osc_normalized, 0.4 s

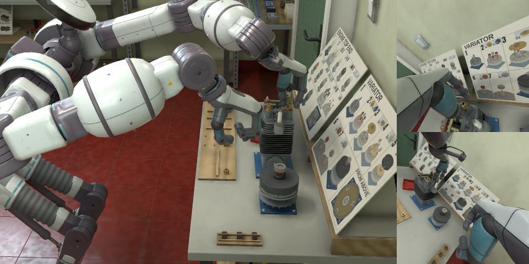R 719 -490 286, 0 0 -100, 94 34 0, 9, tips 24 37 133, 26 79 135, 9 54 93. L 881 -174 246, 5 3 -100, -82 -57 -5, 0, tips 7 -45 153, 38 -68 155, 9 -56 86. Base. Camera 686 -1513 896, -5 87 -49, 100 5 -1

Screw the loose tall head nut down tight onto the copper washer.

[0.000, 0.000, 0.000, 0.000, 0.000, 0.000, 0.85, 0.000, 0.000, 0.000, 0.000, 0.000, 0.000, 0.000, 0.000, 0.000, 0.000, 0.000, 0.000, 0.000, 0.000, 0.000, 0.88, 0.092, 0.031, -0.001, -0.087, -0.030, -0.002, 0.000, 0.000, 0.000, 0.000, 0.000, 0.000]
